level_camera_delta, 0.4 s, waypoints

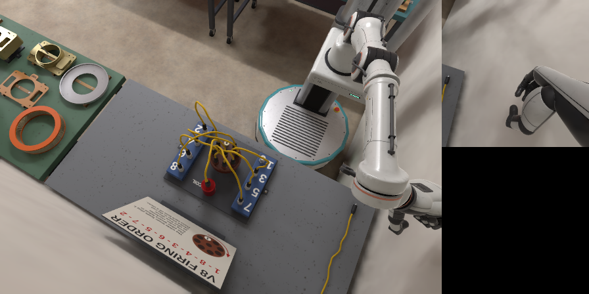R 498 734 72, 30 81 -51, 90 -6 44, 13, tips 24 42 155, 25 92 156, 9 62 105, -14 57 94, -30 56 84. Base. Camera 1129, -1 93 37, 100 1 0

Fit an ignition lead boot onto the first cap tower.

R499500501500500500499t500501500i500499500m500500500r500500499l500500500 B495521500
